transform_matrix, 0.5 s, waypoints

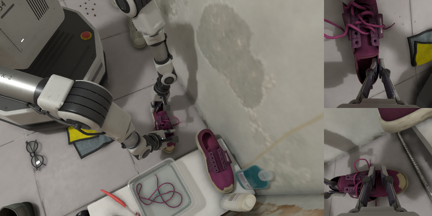R 654 -87 77, 44 60 -66, 51 -78 -36, 15. L 538 6 63, -11 -35 -93, -85 -45 27, 4. Camera 648 -360 947, -8 40 -91, 95 32 5
right matrix: 0.734 0.513 0.445 0.654 0.180 -0.779 0.600 -0.087 0.654 -0.361 -0.665 0.077; gripper: 0.015
left matrix: 0.513 -0.851 -0.109 0.538 -0.823 -0.451 -0.346 0.006 0.245 0.268 -0.932 0.063; gripper: 0.004

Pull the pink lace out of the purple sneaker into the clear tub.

right matrix: 0.734 0.513 0.446 0.654 0.180 -0.780 0.600 -0.087 0.655 -0.360 -0.665 0.076; gripper: 0.000
left matrix: 0.512 -0.852 -0.106 0.538 -0.822 -0.450 -0.349 0.006 0.250 0.266 -0.931 0.064; gripper: 0.000
